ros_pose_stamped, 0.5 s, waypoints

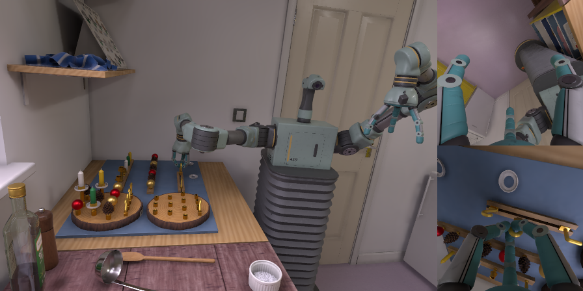R 11 -578 97, -24 -4 -97, 96 -14 -23, 2, tips 0 -8 146, 9 5 146, -8 4 146. L 420 165 418, 0 0 -100, 0 -100 0, 142, tips 0 82 147, 71 -41 147, -71 -41 147. Base. Camera 1285 -412 568, -96 1 -27, -1 100 8
right_pose: {position: {x: 0.0107, y: -0.5777, z: 0.0970}, orientation: {x: -0.749, y: -0.652, z: 0.104, w: 0.061}}
right_gripper: {position: 0.0017}
right_thumb: {thumb_x: 0.0000, thumb_y: -0.0080, thumb_z: 0.1458}
right_index: {index_x: 0.0086, index_y: 0.0050, index_z: 0.1459}
right_middle: {middle_x: -0.0077, middle_y: 0.0039, middle_z: 0.1462}
left_pose: {position: {x: 0.4201, y: 0.1649, z: 0.4178}, orientation: {x: -1.000, y: 0.000, z: 0.001, w: 0.001}}
left_gripper: {position: 0.1421}
left_thumb: {thumb_x: 0.0000, thumb_y: 0.0820, thumb_z: 0.1466}
left_index: {index_x: 0.0711, index_y: -0.0411, index_z: 0.1465}
left_middle: {middle_x: -0.0711, middle_y: -0.0410, middle_z: 0.1465}
base: {forward: 0.0000, left: 0.0000, turn_left: 0.000}

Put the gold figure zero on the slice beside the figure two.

right_pose: {position: {x: 0.1873, y: -0.5119, z: 0.1635}, orientation: {x: -0.748, y: -0.652, z: 0.109, w: 0.067}}
right_gripper: {position: 0.0120}
right_thumb: {thumb_x: 0.0000, thumb_y: 0.0084, thumb_z: 0.1357}
right_index: {index_x: -0.0138, index_y: -0.0076, index_z: 0.1287}
right_middle: {middle_x: 0.0154, middle_y: -0.0085, middle_z: 0.1283}
left_pose: {position: {x: 0.4209, y: 0.1656, z: 0.4175}, orientation: {x: -1.000, y: 0.000, z: 0.001, w: 0.000}}
